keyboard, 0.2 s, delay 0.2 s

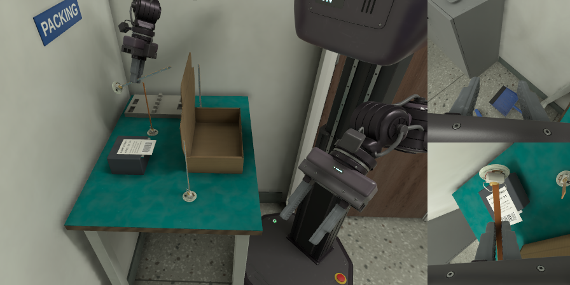R -252 410 818, -25 89 -39, 43 46 78, 8. L 142 406 277, -60 64 -48, -62 0 78, 50. Base. Camera 685, -1 64 77, 100 1 0

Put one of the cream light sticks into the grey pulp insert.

R> a14 f16 w45 i3 q4 j1 x8
